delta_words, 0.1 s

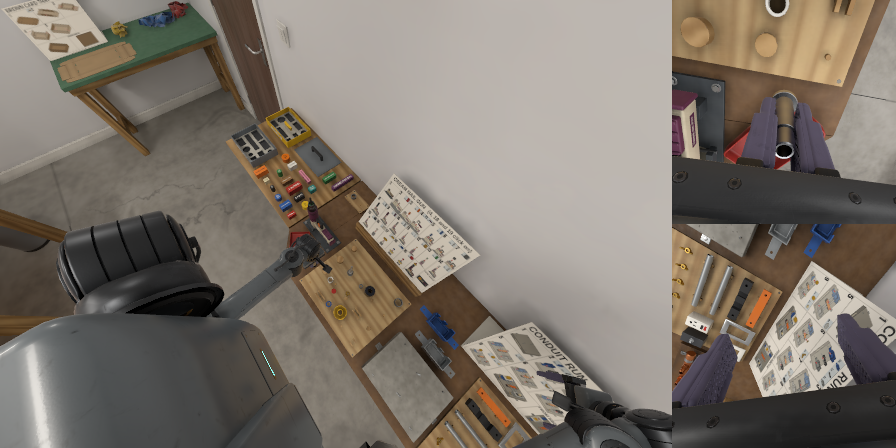R 514 664 -170, 0 100 0, 20 0 98, 94. L -95 927 234, 0 100 0, -79 0 -61, 18. Base. Camera 1053, 0 91 40, 100 0 0

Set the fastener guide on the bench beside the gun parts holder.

R right 0 L right 1 down 37 near 23 tipaway 0 close 9 B500500500
